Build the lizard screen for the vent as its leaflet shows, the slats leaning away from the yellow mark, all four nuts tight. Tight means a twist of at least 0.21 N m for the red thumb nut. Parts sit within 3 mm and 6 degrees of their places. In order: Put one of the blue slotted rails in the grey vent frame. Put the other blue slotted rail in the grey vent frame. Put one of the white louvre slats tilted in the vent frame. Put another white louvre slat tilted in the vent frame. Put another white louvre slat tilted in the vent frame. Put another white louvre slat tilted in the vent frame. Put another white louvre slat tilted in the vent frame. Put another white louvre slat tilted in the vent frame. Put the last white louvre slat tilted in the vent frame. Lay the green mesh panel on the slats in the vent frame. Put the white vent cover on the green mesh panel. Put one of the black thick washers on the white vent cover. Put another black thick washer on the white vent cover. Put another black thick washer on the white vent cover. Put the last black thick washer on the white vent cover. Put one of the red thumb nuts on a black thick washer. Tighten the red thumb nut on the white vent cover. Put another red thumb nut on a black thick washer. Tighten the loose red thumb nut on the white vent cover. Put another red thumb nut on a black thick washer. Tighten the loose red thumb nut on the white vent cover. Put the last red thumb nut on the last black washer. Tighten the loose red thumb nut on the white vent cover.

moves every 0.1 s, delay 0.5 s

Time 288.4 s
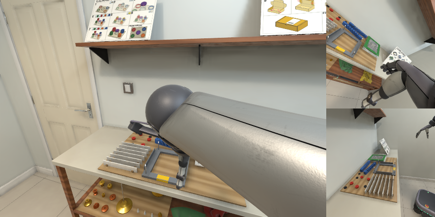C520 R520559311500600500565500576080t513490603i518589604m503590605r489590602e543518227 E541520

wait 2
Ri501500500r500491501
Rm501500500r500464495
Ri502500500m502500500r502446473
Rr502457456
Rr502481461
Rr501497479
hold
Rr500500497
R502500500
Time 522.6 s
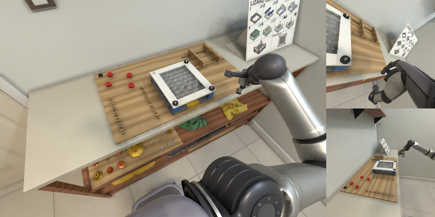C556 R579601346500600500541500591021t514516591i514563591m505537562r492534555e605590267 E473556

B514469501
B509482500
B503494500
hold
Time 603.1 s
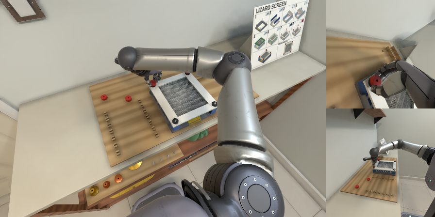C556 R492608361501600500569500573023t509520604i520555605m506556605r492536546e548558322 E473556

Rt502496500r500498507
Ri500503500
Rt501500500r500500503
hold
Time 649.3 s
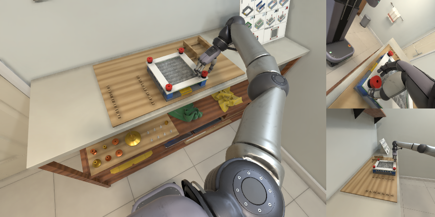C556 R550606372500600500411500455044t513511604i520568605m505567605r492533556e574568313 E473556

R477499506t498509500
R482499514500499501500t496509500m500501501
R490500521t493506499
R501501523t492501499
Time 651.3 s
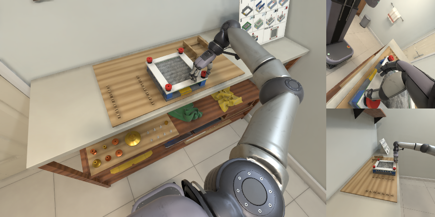C556 R544606366500600500411500455049t519506604i520568605m505568606r492533556e580568309 E473556

R521502502t492490501
R521501493t495488501
R516500484t499488501
R509500478t504490501
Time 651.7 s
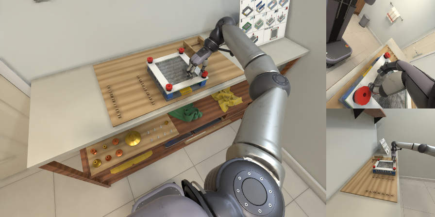C556 R542605373500600500411500455034t517521603i520568605m505568606r492533556e573568314 E473556

R498499476t507494501
R489499479t509499501
R481499487t509504501
R477499495t507508501
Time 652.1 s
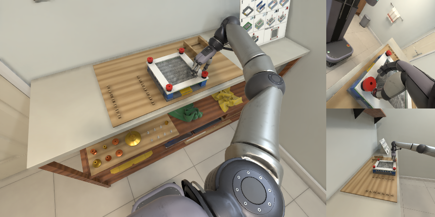C556 R547606373499600500411500454041t505514604i520568605m505568606r492533556e572568313 E473556

R477499505t503511500
R481499513t499513500
R489499519t496512500
R497500522t491510500
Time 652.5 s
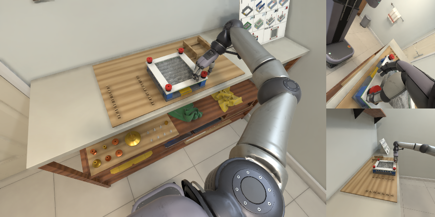C556 R547606367500600500411500455055t511500604i520568605m505568606r492533556e579569309 E473556

R507501520t488503500
R517502513t489496500
R521502503t488492501
R522501493t492487501
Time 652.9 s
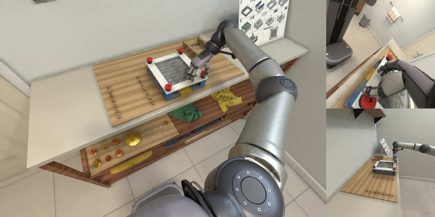C556 R541606368500600499411500455045t526510604i520568605m505568606r492533556e578569311 E473556

R517500485t497485501
R509500479t502486501
R498499477t507491501
R489499479t510497501
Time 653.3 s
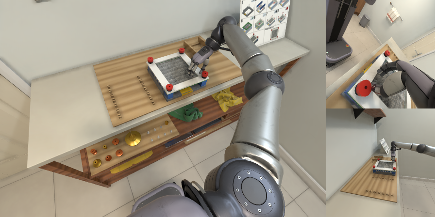C556 R544606373499600500411499454031t512524602i520568605m505568606r492533556e572568314 E473556

R481499486t511503502
R476499494t509507501
R477499504t505510501
R481499513t500513500
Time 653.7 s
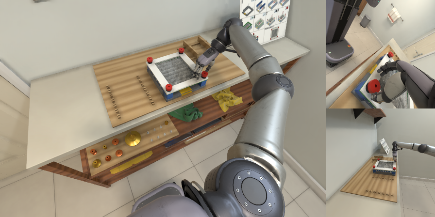C556 R548607370500600500411500454049t502506603i520568605m505568606r492533556e576568311 E473556

R489499519t496513500
R497500523t492510500e474502518
R507500520t489504500e479501514
R516501514t489496501e486502509
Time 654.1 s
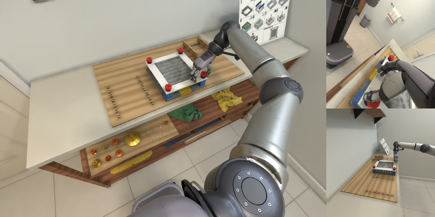C556 R544607366500600500411500455055t518500604i520568605m505568606r492533556e580568309 E473556

R521502502t487492501
R523501495t490487501
R522501494t495485501
R519500497t502486501
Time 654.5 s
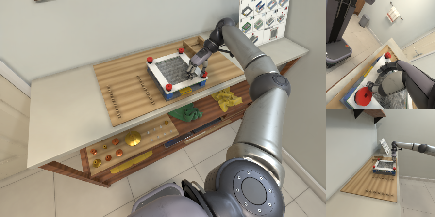C556 R542606372500600500411499455033t521522603i520568605m505568606r492533556e573568314 E473556

R512499499t506490501
Rt506498500
R501499500t505503500
hold
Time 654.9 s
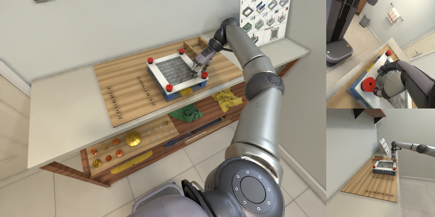C556 R548607373500600500411500454040t503515603i520568605m505568606r492533556e573569313 E473556

hold
hold
R496499497
R493499495
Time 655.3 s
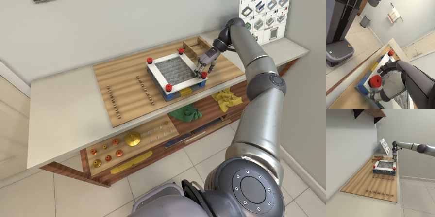C556 R551607373500600500411499454047t511508604i520568605m505568606r492533556e573569313 E473556

R492499488
R491499481
R489499479
R485499480t501503500
R479499487
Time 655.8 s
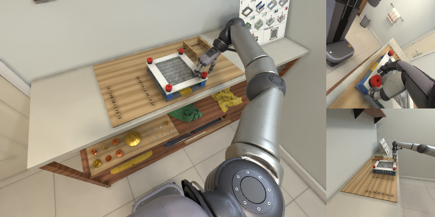C556 R551607373500600500411500454045t512510604i520568605m505568606r492533556e573569313 E473556

R476499495t501508500
R478499506t499510500
R482499515t496509500
R491500521t493506500
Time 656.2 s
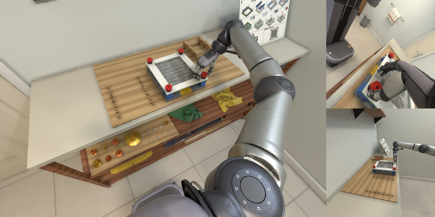C556 R548607369500600500411500455049t511507604i520568605m505568606r492533556e578569310 E473556

R500501522t492501500
R511500517t495498500
R517499510t497496500
R520499501t499494501
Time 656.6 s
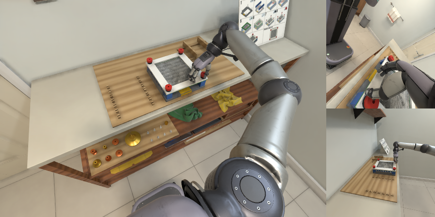C556 R543607366500600500411500455045t518510604i520568605m505568606r492533556e579569309 E473556

R520499494t501494501
R520499494t503493501
R519499497t507493501
R515499499t510493501
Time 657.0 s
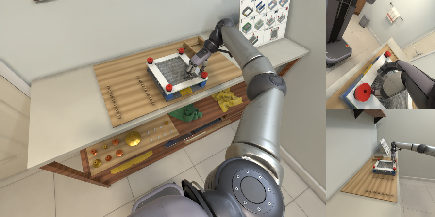C556 R542607372499600500411499455037t511518604i520568605m505568606r492533556e573569313 E473556

Rt505498500
Rt501501499
hold
Rt499502500
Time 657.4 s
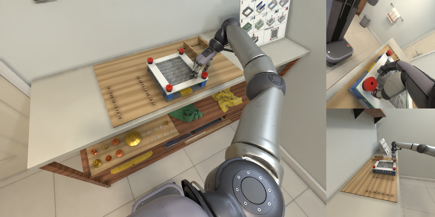C556 R548607373499600500411499454041t504514604i520568605m505568606r492533556e573568313 E473556

hold
Rt500505500i500496500m500495499
Rt500505500i500495500
Rt500505500i500495500m500495500
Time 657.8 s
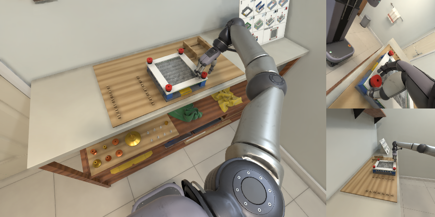C556 R551607373499600500411499455046t513509605i520568605m505568606r492533556e573568313 E473556

Rt500504500i500495500m500496500
Rt500504500i500495500m500496500
Rt500504500i500496500m500495500
Rt500504500i500496500m500495500
Rt500504500i500496500m500495500
